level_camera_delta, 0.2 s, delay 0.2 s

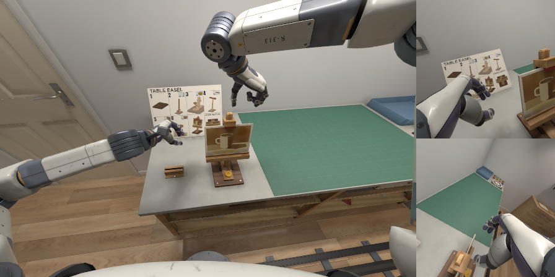R 128 260 420, -1 99 12, 99 -1 10, 61, tips 15 9 125, 24 85 126, 6 85 125, -10 41 66, -21 39 60. L -115 405 390, 48 84 26, 8 25 -96, 27, tips 15 -26 124, 24 -68 125, 6 -68 125, -10 -40 67, -21 -39 60. Base. Camera 630, 0 72 69, 100 0 0

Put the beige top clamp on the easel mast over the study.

done
